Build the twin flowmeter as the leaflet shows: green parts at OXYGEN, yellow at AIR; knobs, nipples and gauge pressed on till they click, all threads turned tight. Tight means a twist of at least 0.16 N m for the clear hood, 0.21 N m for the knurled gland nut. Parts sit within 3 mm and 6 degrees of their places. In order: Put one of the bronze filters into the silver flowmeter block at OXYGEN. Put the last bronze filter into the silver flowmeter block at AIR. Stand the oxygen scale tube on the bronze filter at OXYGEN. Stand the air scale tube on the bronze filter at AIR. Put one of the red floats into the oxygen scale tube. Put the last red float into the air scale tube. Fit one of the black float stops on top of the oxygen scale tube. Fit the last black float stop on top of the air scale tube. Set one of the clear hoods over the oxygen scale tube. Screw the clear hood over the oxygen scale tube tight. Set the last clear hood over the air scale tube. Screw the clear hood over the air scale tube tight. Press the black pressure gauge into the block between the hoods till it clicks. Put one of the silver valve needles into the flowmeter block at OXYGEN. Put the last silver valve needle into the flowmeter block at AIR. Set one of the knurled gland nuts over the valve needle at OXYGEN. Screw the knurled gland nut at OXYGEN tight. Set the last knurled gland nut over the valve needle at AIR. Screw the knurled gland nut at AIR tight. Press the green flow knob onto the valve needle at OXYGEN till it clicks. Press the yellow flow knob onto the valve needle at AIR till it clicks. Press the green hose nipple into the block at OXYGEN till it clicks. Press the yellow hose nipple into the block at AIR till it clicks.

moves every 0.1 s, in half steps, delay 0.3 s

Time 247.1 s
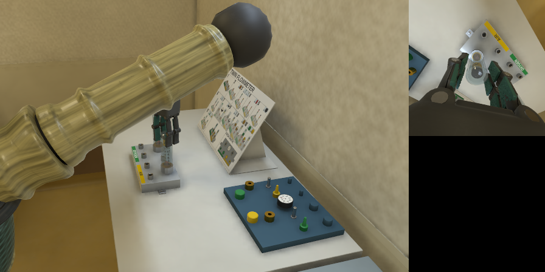C527 R472648531500600500423500563045e518542430

R500498500500424500500
R500500500500466500500
hold
R498500500500500500485
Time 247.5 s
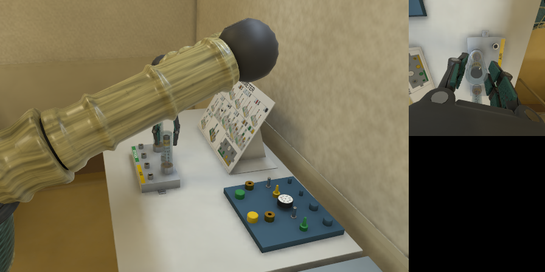C527 R473648531499600500400499493045e521549429

hold
hold
hold
hold
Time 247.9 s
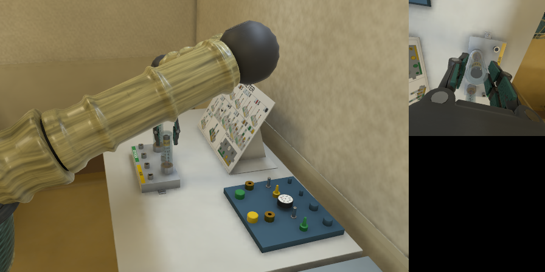C527 R473648531499600500401499485038e522550429

R498500500500528500494
R498500500500570500500e492484502
R498500500500596500500
R500500500500602500500e486474503
R500500500500602500500
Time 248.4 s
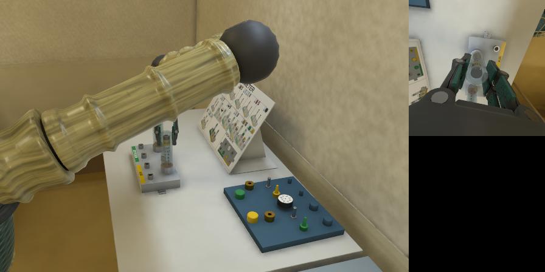C527 R473648531499600500400499493035e521549429

R500500500500602500500e483470506
R500500500500602500500
R500500498500602500500e481468507
R500500498500604500500
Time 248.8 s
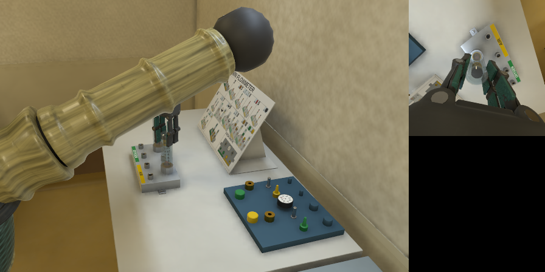C527 R472648531500600500422500563035e518543430

R500500498500606500500e475464508
R500502498500608500500
R500502498500608500500e468460512
R500502498500608500500
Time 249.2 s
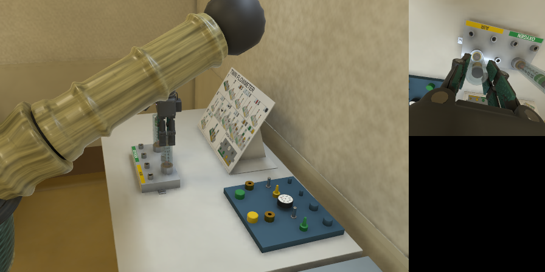C527 R472648531500600500490500599035e514535432

R500502498500608500500e462458514
R500502498498608500500
R499502496498608500500e453456520
R499502496498608499500
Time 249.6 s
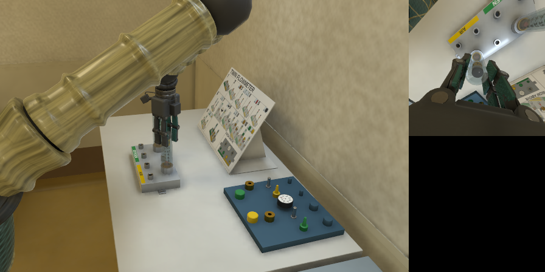C527 R472648531499600500566500575035e507527435

R499502496498608499500e444456524
R499502496498608500500
R499502496496608501500
R499502496496606501500e431462530
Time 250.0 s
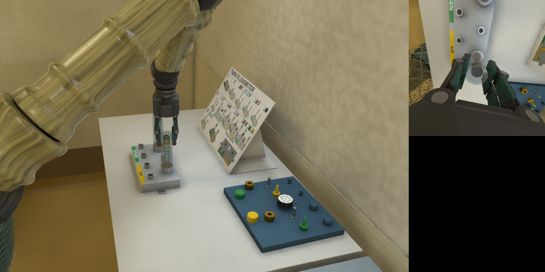C527 R473648531500600501600500503035e497517439

R499502496496606501500
R499502496498608500500e427468531
R499504494498610499500
R499504494498608499500e421474532
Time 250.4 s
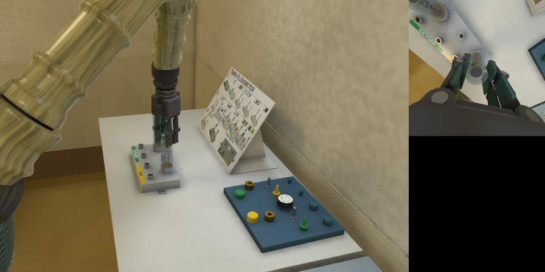C527 R473648531500600501570501429035e483508444

R499504494498608499500
R499504494496608499500
R499504494496608499500e414488536
R499504494496594499500
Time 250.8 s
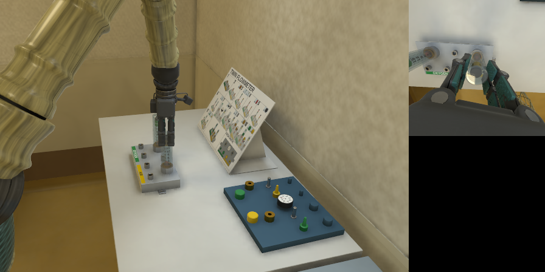C527 R473648531499600501495501400035e468501450

R499504496496554499500
hold
hold
R499504496496498499510
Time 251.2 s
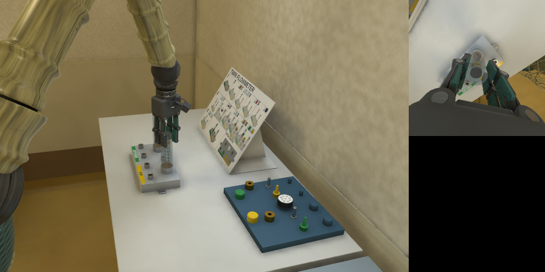C527 R473647532499600502426500432035e452498456

hold
hold
hold
R500500498500498500500
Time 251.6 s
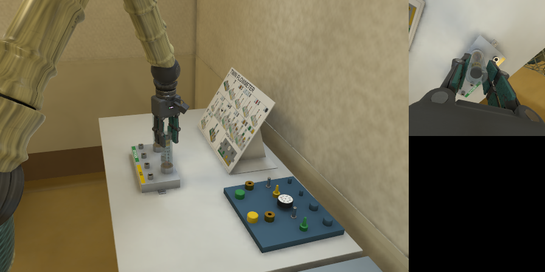C527 R473648531499600501421500438042e449498457

R500500498500468500500
R498498500500424500500e558506477
R500498500500398500500
R502500500500392502500
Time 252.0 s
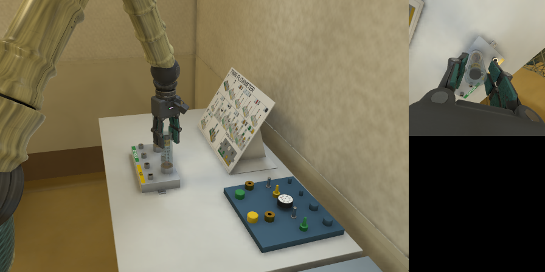C527 R473648531500600500422500438046e449498458

R498500500500392502500e583522469
R499500502500392500500
R500500502500392500500e578530472
R498500500500394500500
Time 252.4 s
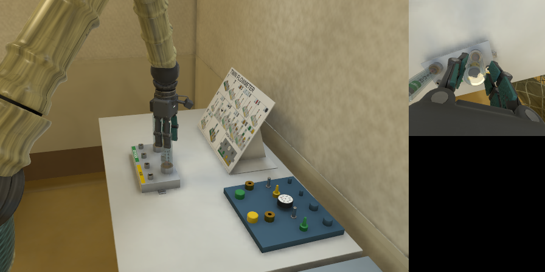C527 R473648531500600500479500402046e463500452

R500500500500394500500e575538471
R498500500500392500500
R500500500500392502500
R498500500500392502500e566546475
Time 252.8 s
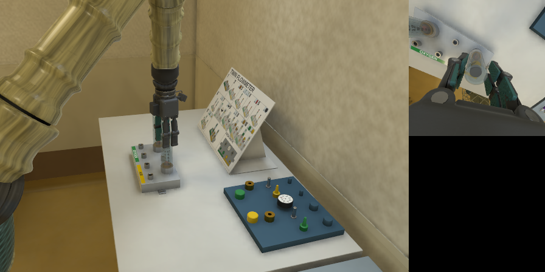C527 R473648531500600499558500418046e480506446

R498498500500394500500
R500500500500394500500e555546480
R498500500500392500500
R500500500500392500500e547548482
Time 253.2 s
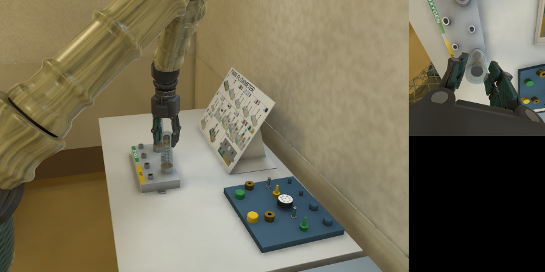C527 R472648531500600500599500487046e495516440

R500500500500392500500
R500500500500394500500e537544484
R499500502502394500500
R498500500500394500500e532542488
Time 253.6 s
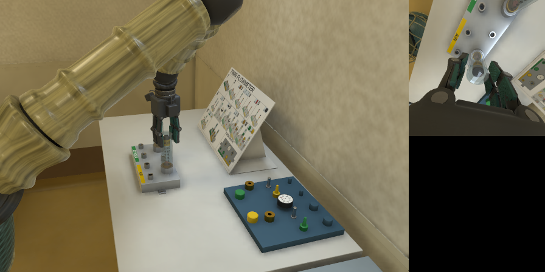C527 R472648531500600500577500564046e506526435

R498500499500394500500
R500500500500396500500e524536490
R498500500500396500500
R498500500500398500500e521534493
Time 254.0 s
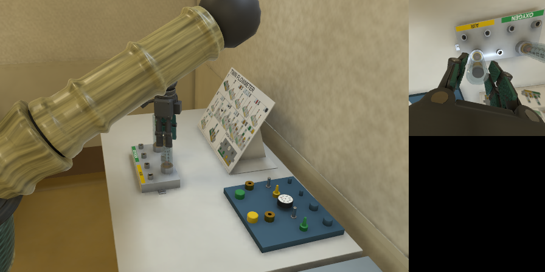C527 R472648531500600500506500600046e513535432

R500500500500398500500
R500500500500398500500e517532494
R500500502500398500500
R500500500500398500500e515530494
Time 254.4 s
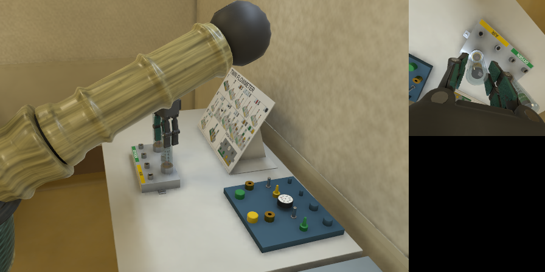C527 R472648531500600500433500575046e518542430

R498500500500414500500
R498500500500454500500
hold
hold
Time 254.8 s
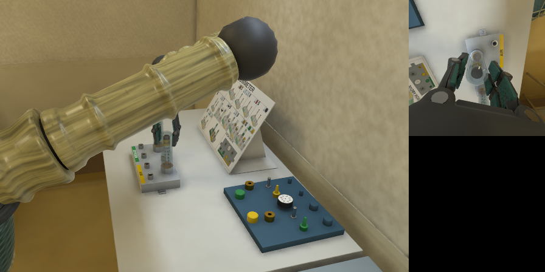C527 R473648531499600500400499506046e521549429

R500500500500500500485
hold
hold
hold
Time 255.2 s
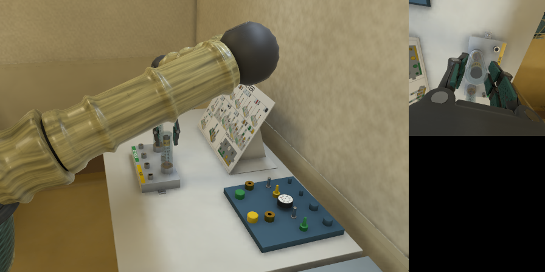C527 R472648531499600500401499485046e522550429

R498500500500516500500
R498500500500556500494e496490501
R498500500500590500500
R500500500500602500500e488474503
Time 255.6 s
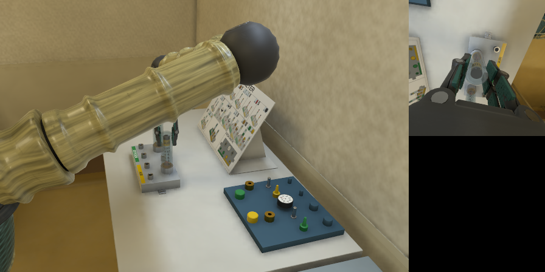C527 R473648531499600500401499485036e522550429

R500500500500602500500
R500500500500602500500e484472504
R500500500500604500500
R500500500500604500500e483470506
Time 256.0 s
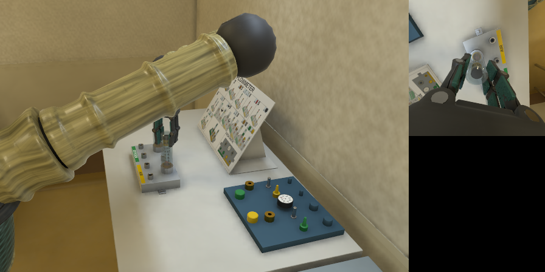C527 R472648531500600500409500542036e520546430

R500500498500602500500
R500500498500604500500e477464508
R500500498500608500500
R500500498500608500500e471462509
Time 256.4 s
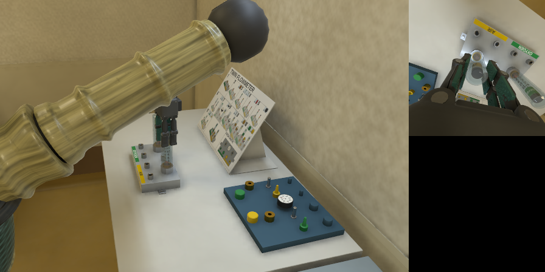C527 R472648531500600500465500594036e516539431

R500500498500608500500
R500500498500608500500e464458513
R500500498500608498500
R499500496498608499500e455454517
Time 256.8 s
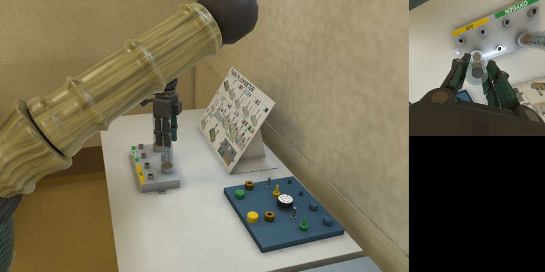C527 R472648531499600500543500590035e510531434

R499502496498608499500
R499502496498608499500e446454524
R499502496498608500500
R499502496496608501500
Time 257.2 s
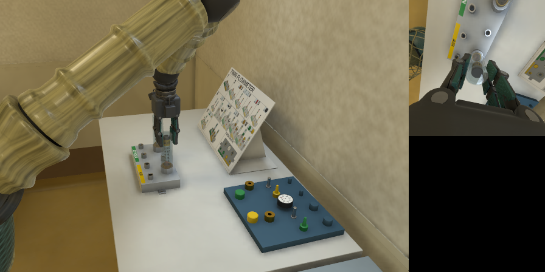C527 R473648531499600501596500529035e502522437

R499502496496608501500e435460527
R499502496496608501500
R499502496498608500500e429466528
R499502494498608500500
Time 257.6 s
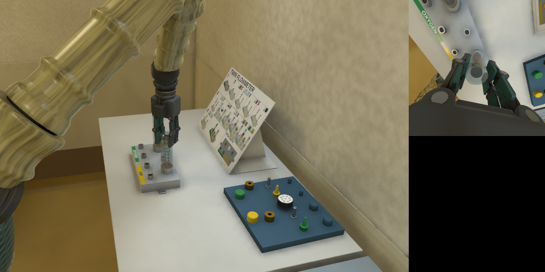C527 R473648531500600501587501450036e489512442

R499502494498608500500e423470532
R499502494496608499500
R499502494496608499500e420480534
R499502494496608499500
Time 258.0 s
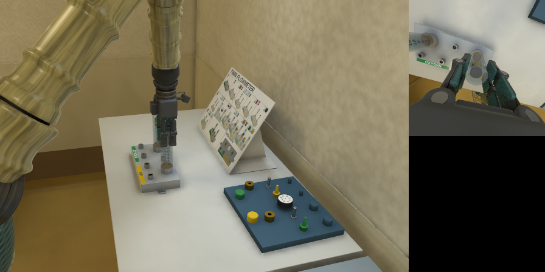C527 R473648531499600501522501402036e474504447

R499502494496604499500
R499502496496566499500
R499502496496524499500
hold
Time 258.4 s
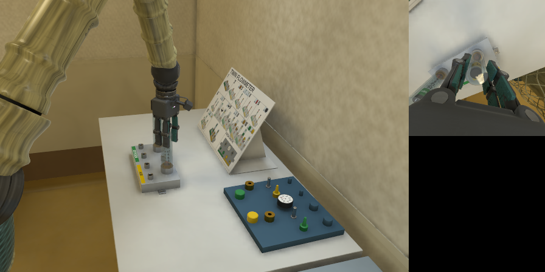C527 R473648531499600501444501417035e458499454

hold
R499502496498498499510
Re504502501
hold
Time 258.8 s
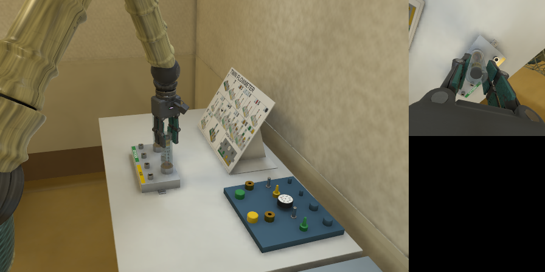C527 R473648532499600501421500438035e451498457

hold
R498500499498478500500
R498500499498436500500
R500500500500406500500
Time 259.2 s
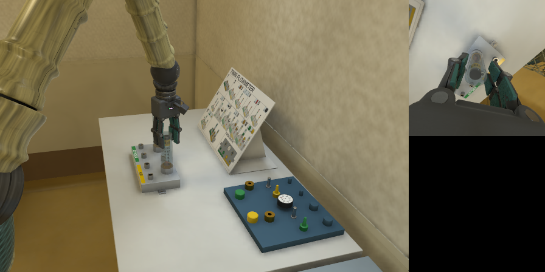C527 R473648531500600501421500438046e452498457

R502500501500396502500e579518470
R500500500500394502500
R498500500500394500500e579526470
R498498500500394500500
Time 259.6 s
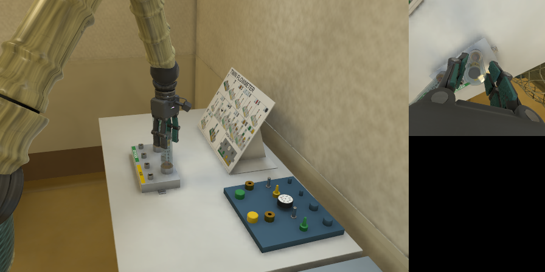C527 R472648531500600500453500412046e459499454

R498498500500394500500e575534471
R500500500500394500500
R500502500500396500500
R499500502500396502500e568542475
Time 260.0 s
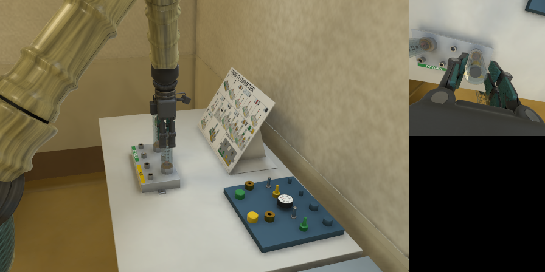C527 R472648531500600499532499405046e476505447

R498500500500396502500
R500500500500394500500e560546477
R500500500500394500500
R498500500500396500500e549546482
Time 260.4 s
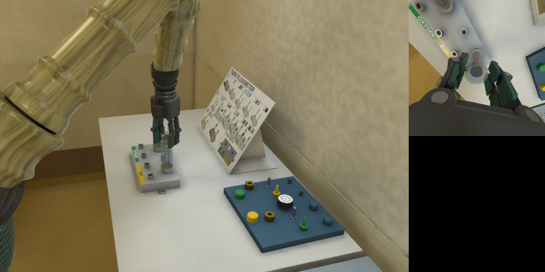C527 R472648531500600499591500458046e491513441

R498500500500394500500
R500500500500394500500e541544483
R500500500500396500500
R500500500502396500500e533542485
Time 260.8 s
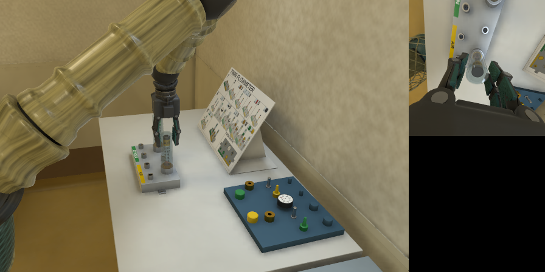C527 R472648531500600499593500536046e503523437

R498498500502394500500
R498500500500394500500e529540491
R498500500500394500500
R500502500500394500500e523538492
